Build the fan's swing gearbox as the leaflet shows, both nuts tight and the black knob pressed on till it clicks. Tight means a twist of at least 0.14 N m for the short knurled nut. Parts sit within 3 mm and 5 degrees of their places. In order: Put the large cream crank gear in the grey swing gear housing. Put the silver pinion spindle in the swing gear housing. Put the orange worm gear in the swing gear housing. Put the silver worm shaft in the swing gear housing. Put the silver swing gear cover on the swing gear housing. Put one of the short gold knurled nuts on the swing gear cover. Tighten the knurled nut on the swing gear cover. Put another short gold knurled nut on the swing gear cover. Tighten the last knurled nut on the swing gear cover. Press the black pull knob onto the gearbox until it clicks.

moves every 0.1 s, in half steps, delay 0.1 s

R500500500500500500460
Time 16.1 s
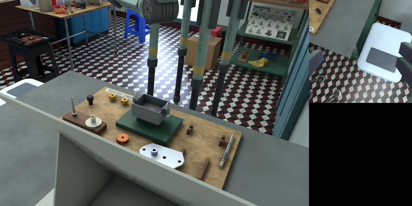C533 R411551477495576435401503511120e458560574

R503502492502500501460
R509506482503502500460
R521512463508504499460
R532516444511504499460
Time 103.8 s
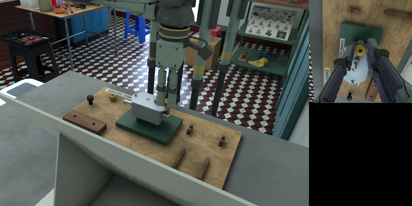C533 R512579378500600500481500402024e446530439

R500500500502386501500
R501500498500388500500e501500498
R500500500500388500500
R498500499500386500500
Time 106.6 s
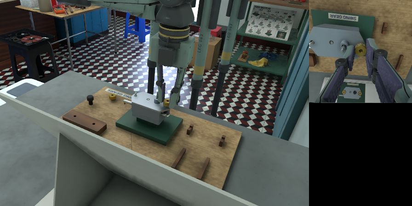C533 R512579378500600500588500453020e446531439

R500500500500572500500
R500500500500556500500
R500500500500550500500
R500500500500548500500
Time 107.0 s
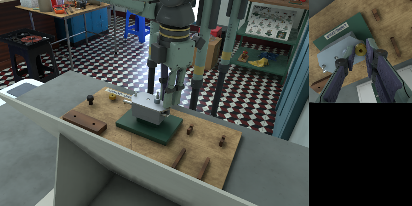C533 R512579378500600500549500413020e446526440

R500500500500550500500
R500500500500550500500
R500500500500550500500e500500500
R500500500500544500500e497516495
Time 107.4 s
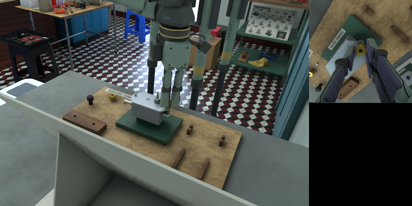C533 R512579378500600500516500401020e447523441

R500500500500532500500
R500500500500520500500
R500500500500518500500
R500500500500518500500
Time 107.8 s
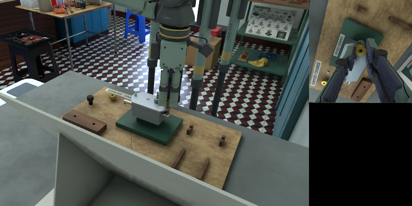C533 R512579378500600500492500400020e447525440

R500500500500518500500
R500500500500514500500
hold
hold
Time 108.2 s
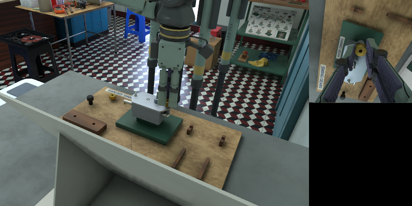C533 R512579378500600500481500402020e447524440

R498500499500502500510
R498500499500500500504
hold
hold
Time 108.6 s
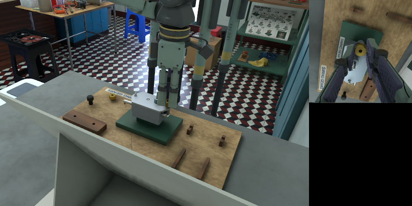C533 R512579378500600500480500402023e447524440

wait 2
R502492501
R502484501
R500474500
R499470502500500500510
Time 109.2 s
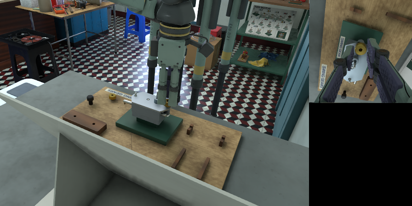C533 R512578378500600500480500402024e447523441

R491478508500496500500
R482488516500490500500
R464492530500480500500
R450492544500470500500
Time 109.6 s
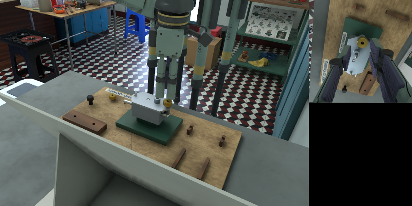C533 R510573380500600500484500401034e446522443

R438492556500462500500
R428492563502458501500
R422498566502456501500
R426506564502456501500
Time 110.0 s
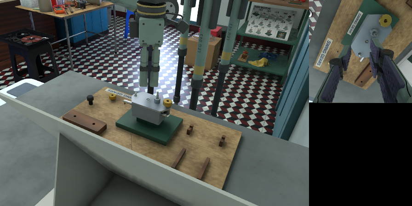C533 R497571391500600499510499400034e435524456

R432522561503454500500
R435538556503454500500e461534576
R443558549502456501500e469524575
R451568543502458501500e474532566
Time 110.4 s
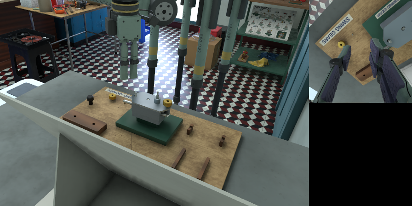C533 R484574403500600500538500407034e425532472

R460570537502462501500
R468562528500470500500
R481544518500480500500
R490528510500488500500
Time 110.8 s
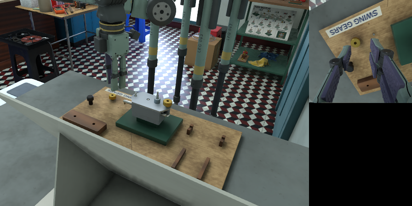C533 R474590412500600500565500424034e420540484

R496514505
hold
R500500500
hold
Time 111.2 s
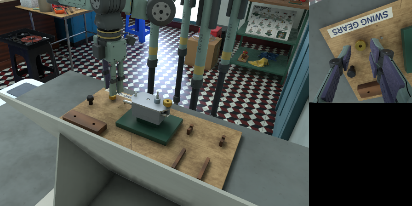C533 R472594413500600500569500427034e419543486

R500502500
R500512500
R500522500
R497524500
R497520500
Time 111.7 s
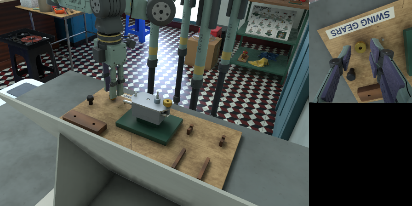C533 R472597413500600500569500427034e419544486

R500516500
R501512498
hold
hold
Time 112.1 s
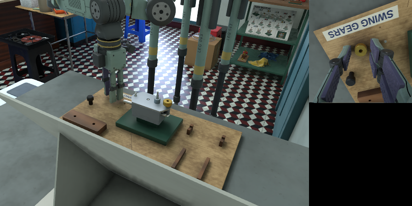C533 R472600413500600500569500427034e419546486

R502500501502500501466
hold
R500500500
hold
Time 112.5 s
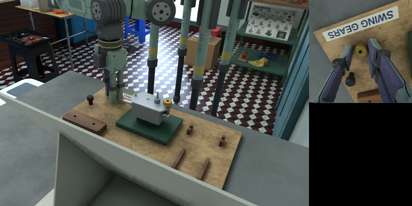C533 R472600413499600500569501427024e419546486

hold
hold
hold
hold
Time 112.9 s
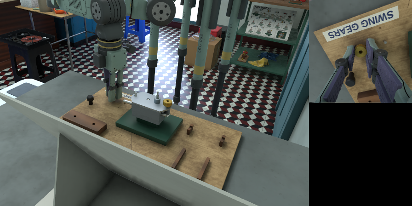C533 R472600413499600501569501427020e419546486

R500496500
R500492500
R500486500
R500480500
R502480497500492500500
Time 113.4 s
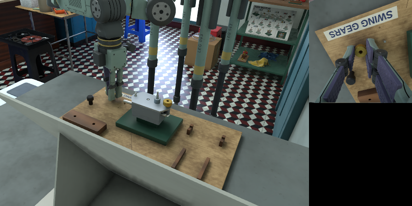C533 R472598413499600500569501427019e419545486

R506480492500482500500
R511468483500466500500
R516454477500452500500
R526448470501440498500e514464460
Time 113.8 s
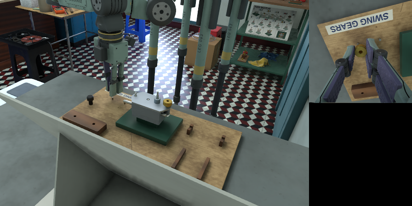C533 R473593412499600500578501437019e420543483

R530446462500430500500e521454450
R536448454500426500500e523464442
R540456450500424500500
R542468447500426500500
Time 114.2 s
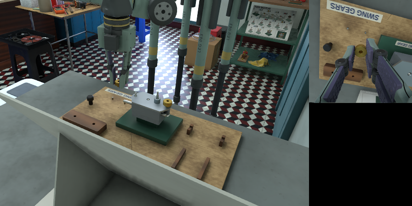C533 R480582404500600500598501481019e424536473

R545474443499428502500
R540484450499438502500
R532492459498450499500
R520500475498468499500
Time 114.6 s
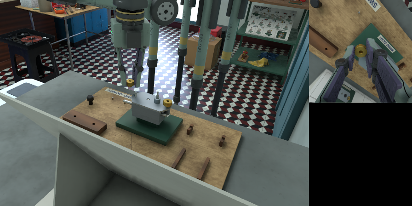C533 R488576394499600500596501527019e430535458

R511502486498482499500
R507502495500492500500
R501502498
hold
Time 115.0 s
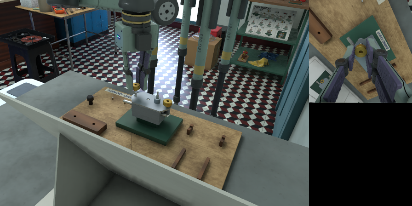C533 R492576389500600500588500547019e432536453

hold
hold
R500502500497500500500
R499506502
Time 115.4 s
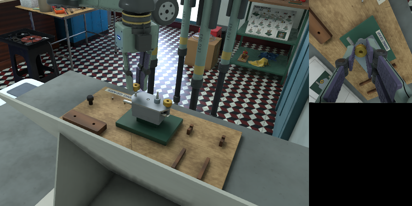C533 R492576389499600500588500547019e432536453

R499508502
R500508500
R500508500
R502508501
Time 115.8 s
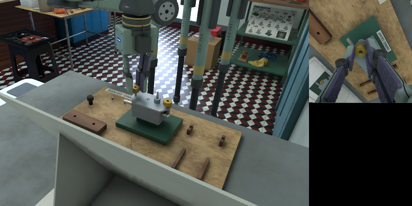C533 R491578389499600499588501547019e432537454

R500508500
R500508500
hold
hold
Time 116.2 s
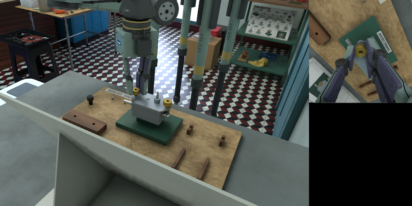C533 R492580389499600499588501547019e432538454

R500500500501548498500
R500500500501596498500
R500500500501618498500
R500500500500618500500
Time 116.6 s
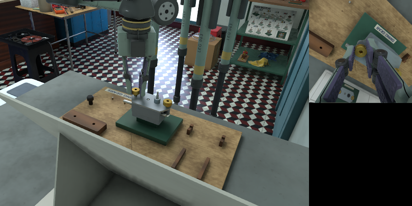C533 R492580389500600499600500504019e432536455

R500500500500618500500
R502500501500620500500
R502500501500620500500
R502500501500618500500
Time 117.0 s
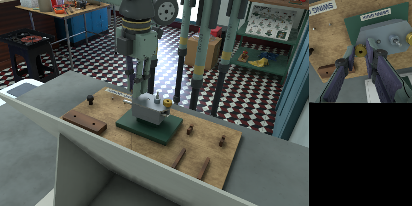C533 R492580389500600500575500433019e433529457

R500500500498618499500e503486505
R500500500498618499500
R501500498500622500500e500502500
R501500498500620500500e501500498
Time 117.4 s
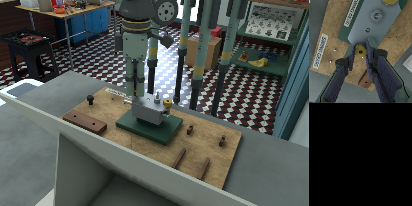C533 R492580389500600500486500401019e434524458

R501500498498620499500e497510498
R501500498498620499500e498504499
R501500498500622500500e500500500
R501500498500618500500e500498500
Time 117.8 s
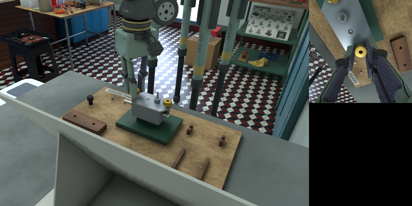C533 R492580389500600500414500448019e434525458

R501500498500618500500e502494501
R501500498500620500500e500500500
R498500499500620500500e502498501
R498500499500620500500e498506499
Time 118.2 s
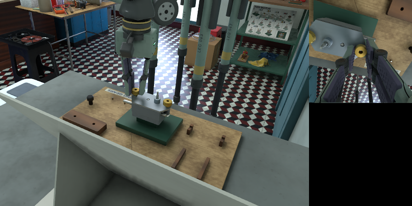C533 R492580389500600500405500533019e434524458

R498500499499620502500e502494501
R498500499499618502500e498502499
R498500499500618500500e499498502
R498500499500622500500e500500500
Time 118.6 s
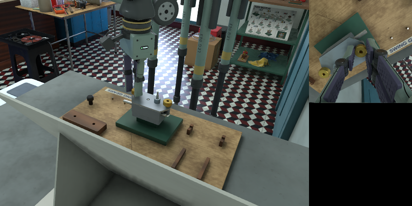C533 R492580389500600500464500593019e434524458

R500500500500622500500e500498503
R500500500500612500500
R500500500500572500500
hold
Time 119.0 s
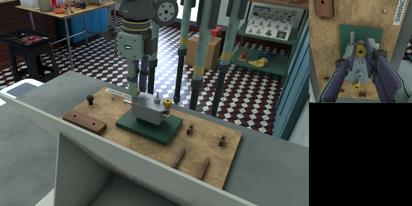C533 R492580389500600500545500589019e434522459

R500500500500504500500
hold
hold
R500500500500500500510
R500500500500500500506
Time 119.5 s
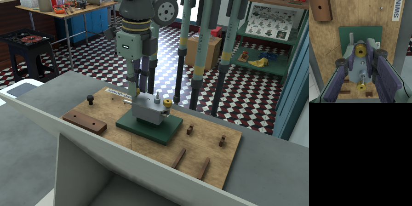C533 R492580389500600500549500587019e435521459

hold
hold
R500500500500492500500
R500500500500452500500
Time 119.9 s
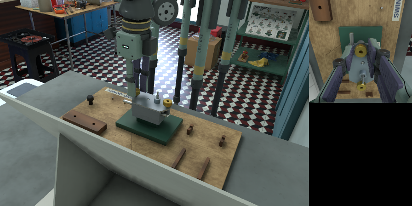C533 R492580389500600500549500587026e435521459

R500500500500408500500e490536490
R500502500500388500500
R500502500500382500500
R500500500500380500500
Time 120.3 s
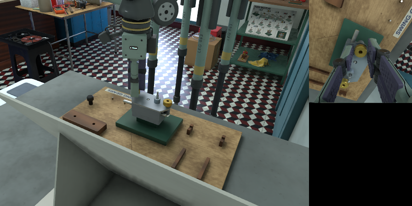C533 R492580389500600500496500600026e433527457

R503500500500384500500
R500500500499384502500
R500500500499382502500e500506497
R500500500500382500500
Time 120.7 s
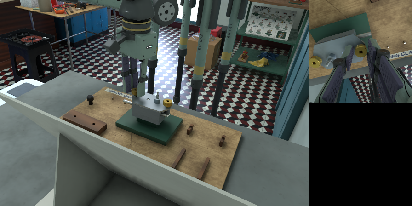C533 R492580389500600500421500561026e432534455

R502500501500382500500e500508497
R500500500500382500500e502494501
R499500502502382501500
R500500500500384500500e500498500
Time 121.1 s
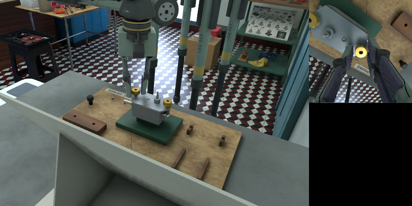C533 R492580389500600500402500479026e432534455

R500500500500382500500e499498502
R499500502500384500500
R500500500500382500500e502496501
R500500500500382500500
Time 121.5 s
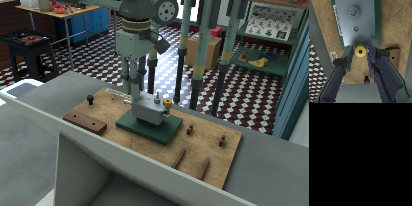C533 R492580389500600500453500412026e432535455

R500498500500380500500e500500500
R500500500500382500500e502492501
R498500499500382503500
R500500500500380500500e502494501
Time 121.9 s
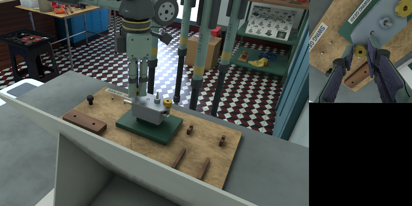C533 R492580389500600500536500407026e432534455

R500500500500382500500e502494501
R497500500500382500500
R500500500500392500475e500500500
R501502498500430500500e502484504
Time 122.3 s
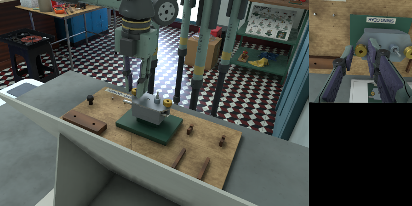C533 R491580389500600500595500468026e432535455

R500500500500472500500
hold
hold
hold
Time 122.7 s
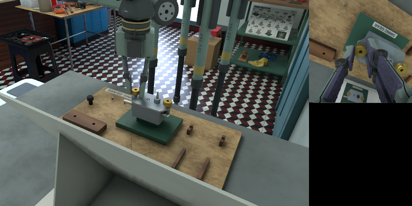C533 R492580389500600500600500499020e432533456

R500500500500508500500
R500500500500550500500
R500500500500594500500
R500500500500616500500
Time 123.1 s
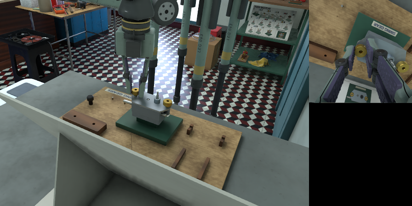C533 R492580389500600500600500493020e432532456

R500500500500620500500
R500500500500618500500e507472508
R500500500500620500500e505484504
R500500500500620500500e503490502
